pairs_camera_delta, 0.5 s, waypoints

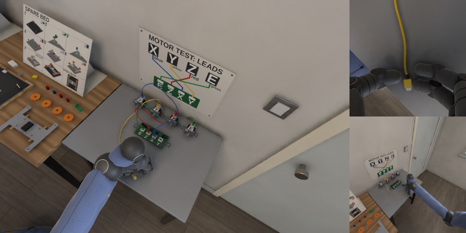R -180 241 813, -18 53 83, 93 -17 31, 21, tips 0 -22 158, 15 21 161, -15 21 160. Base. Camera 838, 15 -53 -83

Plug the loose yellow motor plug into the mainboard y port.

position x=-1 y=+3 z=-1 rotation rx=+1.1 ry=-6.1 rz=-9.0 grip=+1 thumb thumb_x=+0 thumb_y=+0 thumb_z=+1 index index_x=+0 index_y=+1 index_z=+0 middle middle_x=+0 middle_y=+1 middle_z=+0 | base forward=+0 left=+0 turn_left=+0.0
